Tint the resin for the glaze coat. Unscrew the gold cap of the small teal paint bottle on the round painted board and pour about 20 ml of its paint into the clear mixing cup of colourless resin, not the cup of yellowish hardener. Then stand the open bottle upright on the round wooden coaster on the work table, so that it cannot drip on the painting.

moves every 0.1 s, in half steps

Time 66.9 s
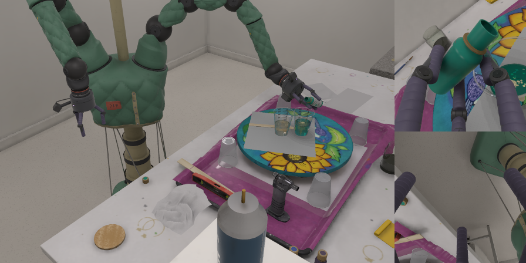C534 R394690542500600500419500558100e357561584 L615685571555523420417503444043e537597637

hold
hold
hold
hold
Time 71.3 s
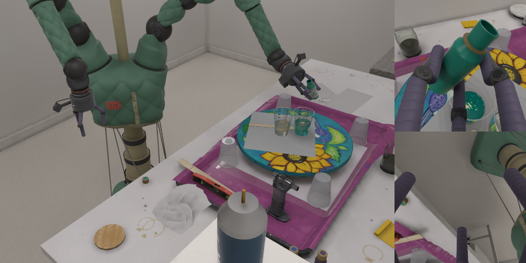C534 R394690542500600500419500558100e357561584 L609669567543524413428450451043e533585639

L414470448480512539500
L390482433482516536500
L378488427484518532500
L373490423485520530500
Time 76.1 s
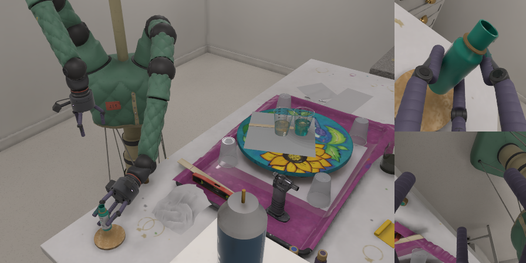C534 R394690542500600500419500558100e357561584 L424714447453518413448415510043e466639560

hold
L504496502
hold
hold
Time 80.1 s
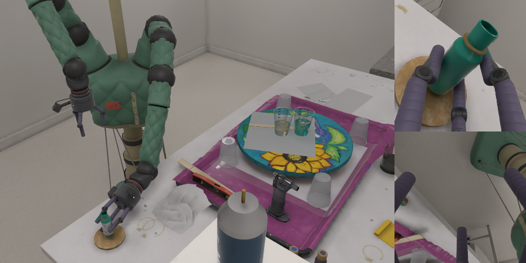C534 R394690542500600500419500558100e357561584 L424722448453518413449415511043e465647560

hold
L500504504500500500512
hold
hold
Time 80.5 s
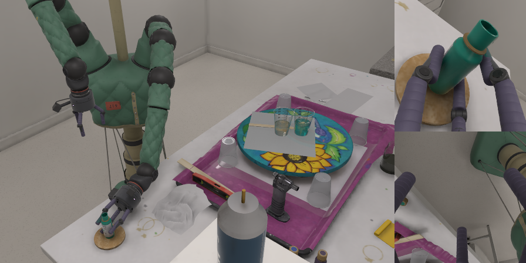C534 R394690542500600500419500558100e357561584 L424723448453517413449415511043e465649561

hold
hold
hold
hold
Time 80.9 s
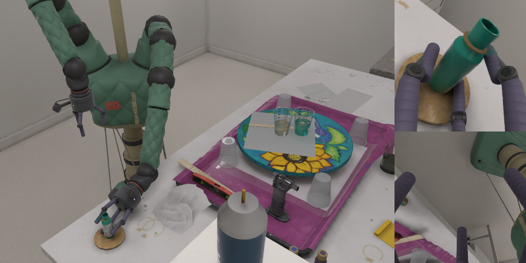C534 R394690542500600500419500558100e357561584 L424724448453518413449415510055e465649561

hold
L501496503
hold
hold
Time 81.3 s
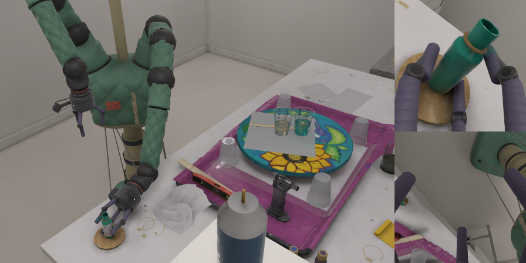C534 R394690542500600500419500558100e357561584 L424724448453518413449415510055e465649561

hold
L502490505500500500509
L505482512500500500515
L514472530
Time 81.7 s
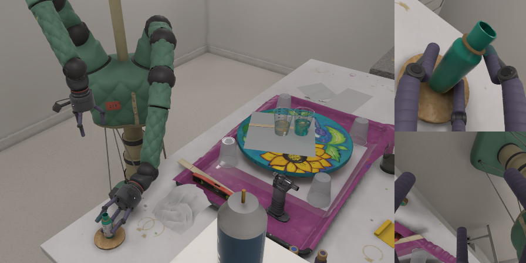C534 R394690542500600500419500558100e357561584 L425723448453518413448415510055e466648561

L523466547500500500523
L533454564
L537446573500500500513
L538430575
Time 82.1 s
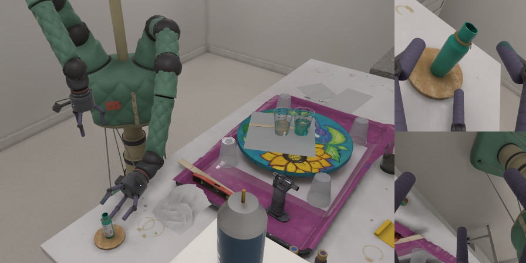C534 R394690542500600501419500558100e357561584 L430716458454518413448415510090e472636562

L538418575499500502513
L534412571
L530418565500502500506
L522434549
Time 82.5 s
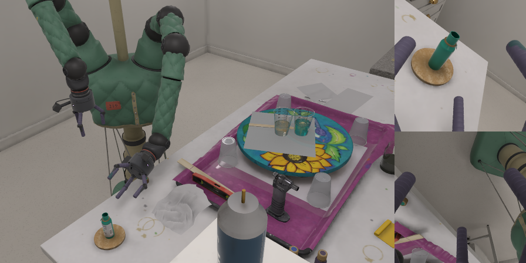C534 R394690542500600501419500558100e357561584 L436703469454518413448415510102e480620566

L516452535
L508472520
hold
hold
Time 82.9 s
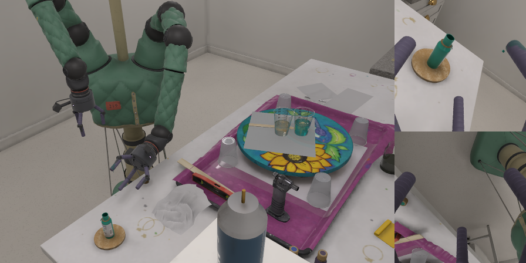C534 R394690542500600501419500558100e357561584 L437699472453518413448415510102e482613569

hold
hold
hold
hold
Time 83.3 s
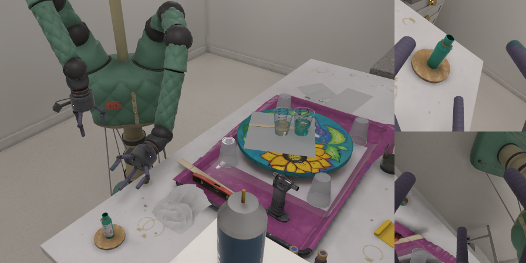C534 R394690542500600500419500558100e357561584 L437699472453518413449415510102e482613569

hold
hold
hold
hold
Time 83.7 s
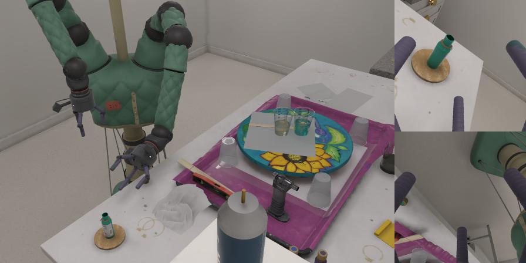C534 R394690542500600500419500558100e357561584 L437699472453518413449415510102e482613569

hold
hold
hold
hold
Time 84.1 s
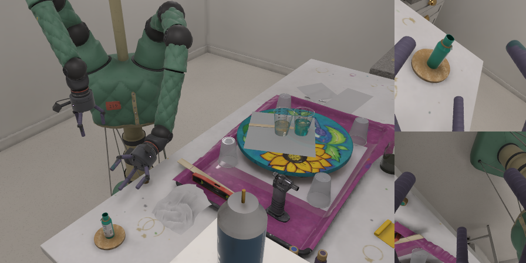C534 R394690542500600500419500558100e357561584 L437699472453518413449415510102e482613569

hold
hold
hold
hold
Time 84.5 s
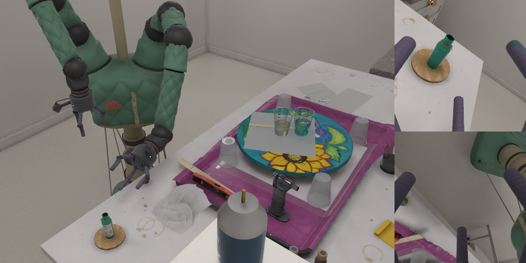C534 R394690542500600500419500558100e357561584 L437699472453518413449415510102e482613569

hold
hold
hold
hold
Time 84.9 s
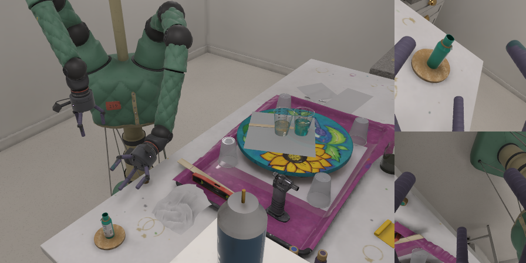C534 R394690542500600500419500558100e357561584 L437699472453518413449415510102e482613569

hold
hold
hold
hold
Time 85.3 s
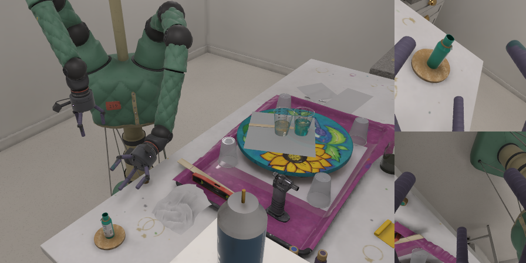C534 R394690542500600500419500558100e357561584 L437699472453518413449415510102e482613569

done
